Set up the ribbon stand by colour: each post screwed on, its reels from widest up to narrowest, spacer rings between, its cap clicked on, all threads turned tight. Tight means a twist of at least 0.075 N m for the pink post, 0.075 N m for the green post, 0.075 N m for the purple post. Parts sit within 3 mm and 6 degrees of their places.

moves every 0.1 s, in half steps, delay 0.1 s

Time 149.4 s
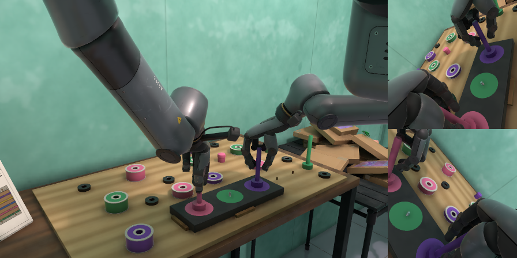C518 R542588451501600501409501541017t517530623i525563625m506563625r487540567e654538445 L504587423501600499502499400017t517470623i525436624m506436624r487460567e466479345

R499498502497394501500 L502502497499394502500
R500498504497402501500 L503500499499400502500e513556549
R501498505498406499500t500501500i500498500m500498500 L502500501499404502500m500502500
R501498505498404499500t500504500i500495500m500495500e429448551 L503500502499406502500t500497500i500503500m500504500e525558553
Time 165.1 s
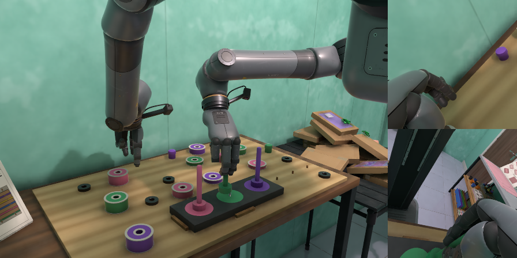C518 R520582431500600500516500401001t517538623i524555624m506555625r487542557e599522467 L457592472500600500543500410066t517495624i527412625m506412625r487460566e482483386

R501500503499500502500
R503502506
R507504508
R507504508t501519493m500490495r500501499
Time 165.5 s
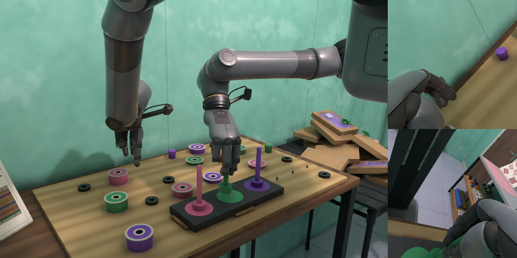C518 R521582432499600500516500401001t517538623i524555624m506555625r487542557e599522468 L457592472500600500543500410066t517495624i527412625m506412625r487460566e482484386

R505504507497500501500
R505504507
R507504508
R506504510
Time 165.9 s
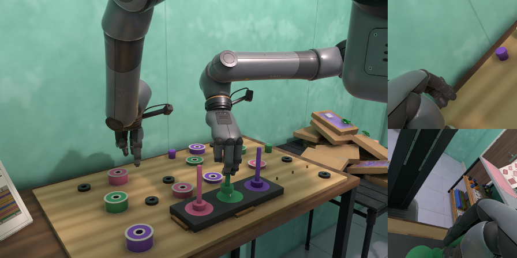C518 R522583434499600498516499401001t517537623i524555624m506555625r486543556e601522468 L457592472500600500543500410066t517495624i527412625m506412625r487460566e482484386

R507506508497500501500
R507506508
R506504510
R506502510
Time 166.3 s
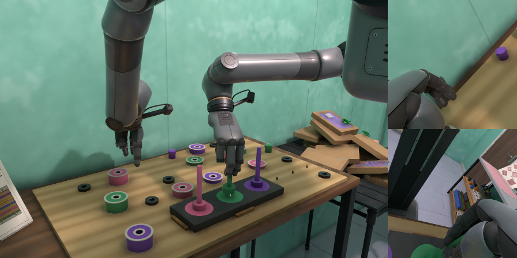C518 R523584436498600497516497401001t517537623i524555624m506555625r486543556e602523468 L457592472500600500543500410066t517495624i527412625m506412625r487460566e482484386

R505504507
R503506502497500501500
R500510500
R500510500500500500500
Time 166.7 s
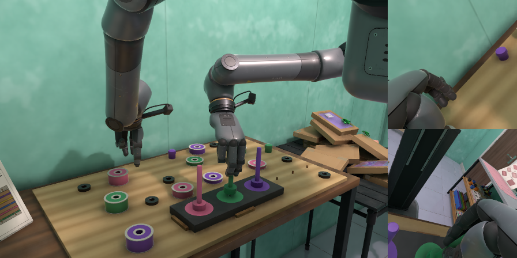C518 R524585437498600496516496401001t517537623i524555624m506555625r486543556e603523468 L457592472500600500543500410066t517495624i527412625m506412625r487460566e482484386

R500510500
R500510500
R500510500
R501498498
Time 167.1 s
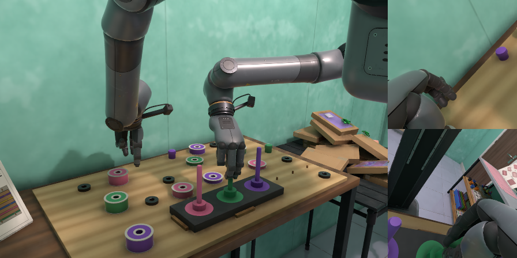C518 R524587438498600496516497401001t517537623i524554624m506555624r486543556e603523468 L456592472500600500543500410066t517495624i527412625m506412625r487460566e482483386

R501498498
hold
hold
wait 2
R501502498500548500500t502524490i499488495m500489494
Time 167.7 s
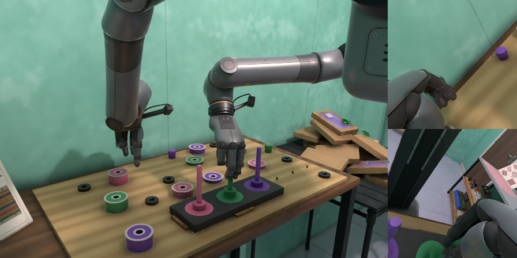C518 R524587438498600496516497401001t517537623i524554624m506555625r486543556e603523468 L457592472500600500543500410066t517495624i527412625m506412625r487460566e482484386

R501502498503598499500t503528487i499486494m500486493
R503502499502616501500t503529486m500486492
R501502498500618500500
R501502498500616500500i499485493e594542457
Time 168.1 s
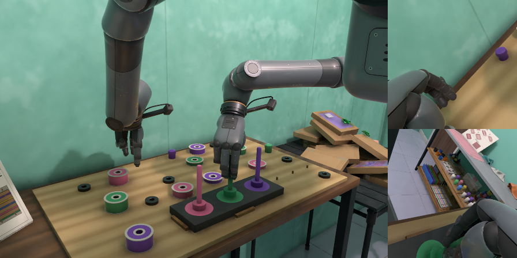C518 R524587437497600499460498408000t516538623i524554624m506555625r486543556e619528467 L457592472500600500543500410066t517495624i527412625m506412625r487460566e482484386

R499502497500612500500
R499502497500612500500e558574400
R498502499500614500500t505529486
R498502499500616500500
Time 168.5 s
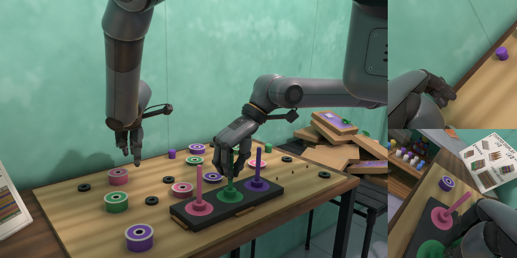C518 R524587436498600501405498469000t516538623i524554624m506555625r486543556e636539453 L457592472500600500543500410066t517495624i527412625m506412625r487460566e482484386

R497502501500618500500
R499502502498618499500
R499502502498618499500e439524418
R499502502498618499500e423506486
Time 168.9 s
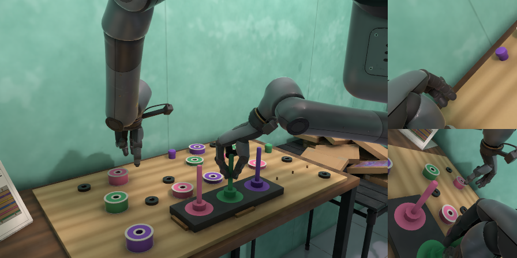C518 R523587436499600501415499553000t516538623i524554624m506555625r486543556e633553422 L457592472500600500543500410066t517495624i527412625m506412625r487460566e482484386

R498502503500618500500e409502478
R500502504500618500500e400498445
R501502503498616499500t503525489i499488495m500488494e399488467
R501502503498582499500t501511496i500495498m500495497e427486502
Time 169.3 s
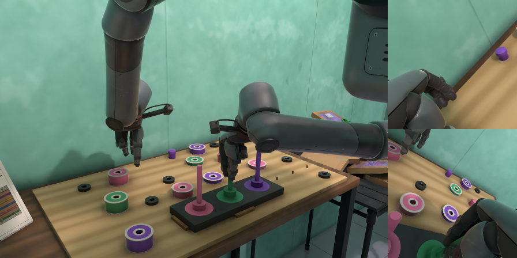C518 R522587437500600500487500599000t517538623i524554624m506555624r486543556e614554414 L457592472500600500543500410066t517495624i527412625m506412625r487460566e482484386

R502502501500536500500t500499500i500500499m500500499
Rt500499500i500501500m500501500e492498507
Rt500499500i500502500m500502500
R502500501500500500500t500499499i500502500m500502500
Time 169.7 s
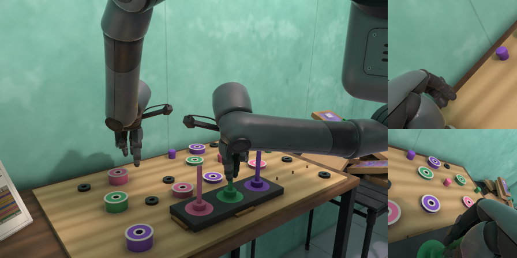C518 R522587437500600500525500597004t516535623i524555624m506556624r486543556e605552415 L456592472500600500543500410066t517495624i527412625m506412625r487460566e482484386

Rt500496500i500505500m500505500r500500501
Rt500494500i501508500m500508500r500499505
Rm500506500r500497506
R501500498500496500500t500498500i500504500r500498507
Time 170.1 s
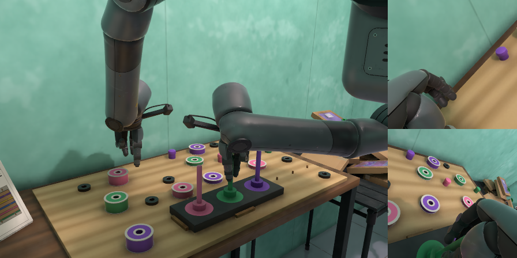C518 R522587437501600500526500597012t516532623i525560624m506561624r487542558e605552415 L456592472500600500543500410066t517495624i527412625m506412625r487460566e482484386

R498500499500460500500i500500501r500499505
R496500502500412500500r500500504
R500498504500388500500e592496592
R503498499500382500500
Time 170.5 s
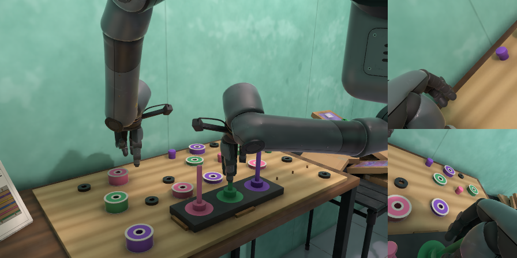C518 R522587437501600500494500600018t516530623i525564625m506564624r487540565e612553421 L456592472500600500543500410066t517495624i527412625m506412625r487460566e482484386

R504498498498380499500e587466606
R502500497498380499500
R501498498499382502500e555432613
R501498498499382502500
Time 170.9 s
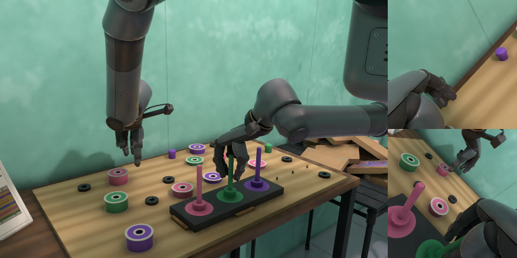C518 R523588437502600501418501558017t516530623i525563625m506564624r487540566e630546444 L457592472500600500543500410066t517495624i527412625m506412625r487460566e482484386

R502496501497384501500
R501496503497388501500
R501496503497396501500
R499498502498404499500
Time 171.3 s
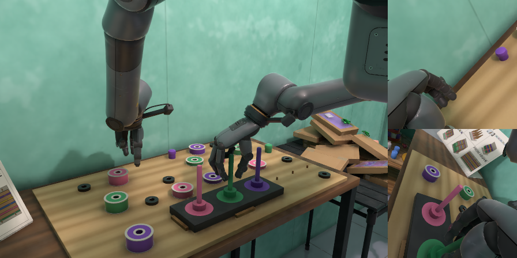C518 R524588437501600501403501475017t516530623i525563625m506564624r487540566e631526468 L457592472500600500543500410066t517495624i527412625m506412625r487460566e482483386

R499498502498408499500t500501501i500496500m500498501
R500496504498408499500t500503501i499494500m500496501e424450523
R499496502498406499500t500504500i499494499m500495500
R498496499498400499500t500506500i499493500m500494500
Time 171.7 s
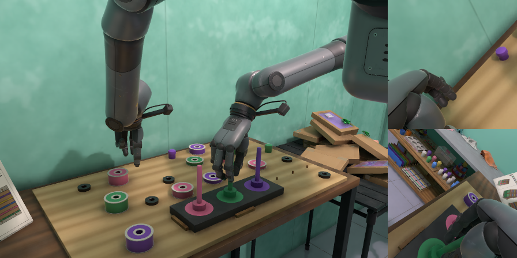C518 R524588438500600502442501418014t516530624i525560625m506563625r487540566e617509479 L456592472500600500543500410066t517495624i527412625m506412625r487460566e482484386

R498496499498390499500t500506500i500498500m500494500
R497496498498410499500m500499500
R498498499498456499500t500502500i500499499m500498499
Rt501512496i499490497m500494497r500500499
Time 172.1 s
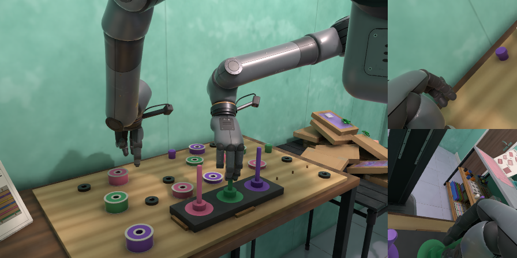C518 R524588438499600500511500401005t517535624i524557625m506557625r487540566e599509475 L456592472500600500543500410066t517495624i527412625m506412625r487460566e482483386

R500498500500498500500t502524490i499484494m500488494r500500497
Rt504532484i498481492m500485492
Rt503528487i499485494m500486493r500500497
Rt502521491i499489495m500489494r500500497
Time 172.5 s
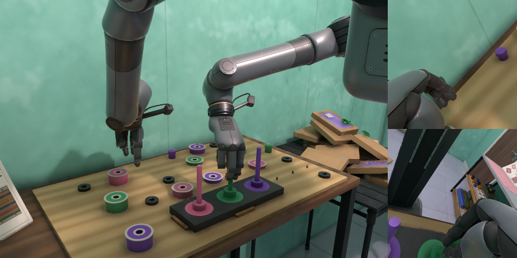C518 R524588438499600500516500401000t517538623i524554625m506556625r487540564e598509475 L457592472500600500543500410066t517495624i527412625m506412625r487460566e482484386

R499496497500508500500t502523490i499487495m500487494
R499498497500550500500t503527488i499486494m500486493r500500497
R499498497502592501500t503526488i499487494m500487493e578494524
R498498499502604501500t503527487i499487494m500487493r500501497
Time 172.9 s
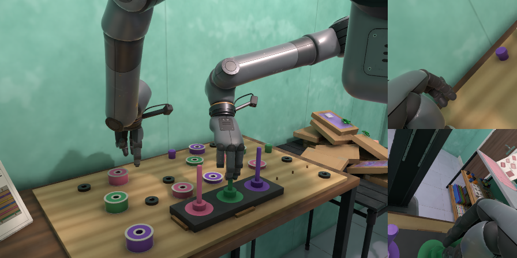C518 R524588438500600500501500400000t517538623i524553625m506556625r487540561e602510476 L456592472500600500543500410066t517495624i527412625m506412625r487460566e482483386

R498498499500598500500t504530485i499485493m500485491
R497498501500592500500r500501498
R496498500499588502500r500501499
R496498500499588502500r500501499e568564466
